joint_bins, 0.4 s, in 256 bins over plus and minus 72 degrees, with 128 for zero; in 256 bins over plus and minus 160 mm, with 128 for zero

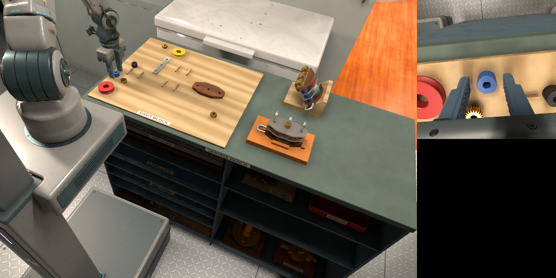R joints -33 47 -19 120 42 20 71, 465 121 829, 0 -1 -100, 100 -3 0, 40. Torso joints 586. Base. Camera -315 -535 1585, 62 20 -76, 38 -92 7

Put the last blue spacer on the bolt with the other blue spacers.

128 128 128 128 128 127 128 1 128 128 128 128
